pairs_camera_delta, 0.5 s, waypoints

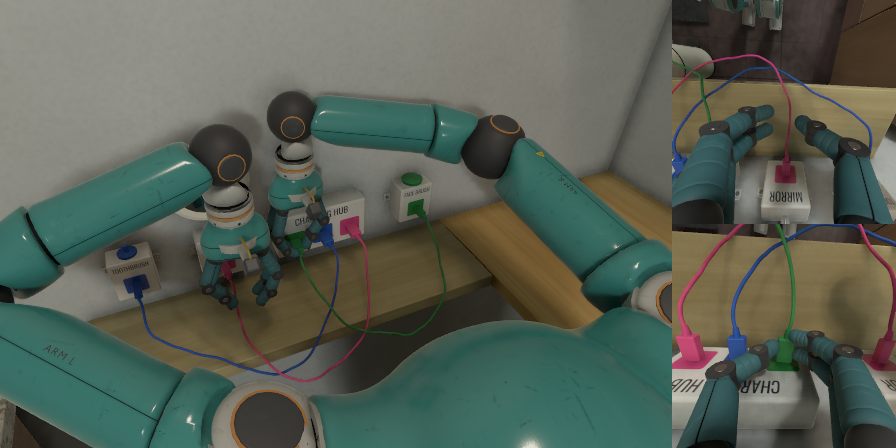R -63 34 842, 0 80 61, -88 29 -38, 10, tips 0 -13 145, 12 13 145, -12 15 146. L -131 104 717, 1 79 62, -92 25 -30, 23, tips 0 21 145, 12 -19 146, -12 -20 146. Base. Camera 641, -1 -79 -62

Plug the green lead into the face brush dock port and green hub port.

R: position x=+0 y=-1 z=+3 rotation rx=+0.4 ry=+0.5 rz=+0.8 grip=-10 thumb thumb_x=+0 thumb_y=+23 thumb_z=-12 index index_x=+0 index_y=-16 index_z=-6 middle middle_x=+0 middle_y=-19 middle_z=-8 | L: position x=-1 y=-1 z=+3 rotation rx=-0.1 ry=+0.1 rz=-0.1 grip=-1 thumb thumb_x=+0 thumb_y=+0 thumb_z=+0 index index_x=+0 index_y=+0 index_z=+0 middle middle_x=+0 middle_y=+0 middle_z=+0 | base forward=+0 left=+0 turn_left=+0.0
